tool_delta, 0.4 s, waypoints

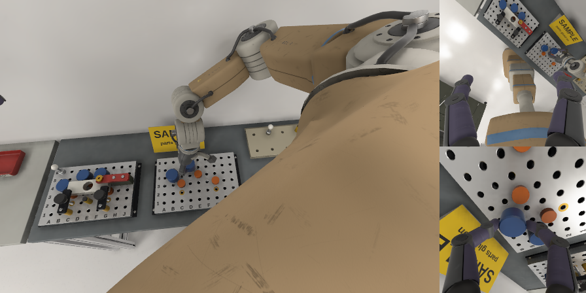R -108 660 306, -14 99 7, -41 0 -91, 38, tips 0 -28 146, 0 27 147. L -342 196 129, 0 100 0, 66 0 75, 126, tips 0 75 146, 0 -74 147. Base. Head -49 60. Camera 723, 0 87 50, 100 0 0

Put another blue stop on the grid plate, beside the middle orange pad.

R501500510500500500485t500512497i500483495 L500500500500500500500
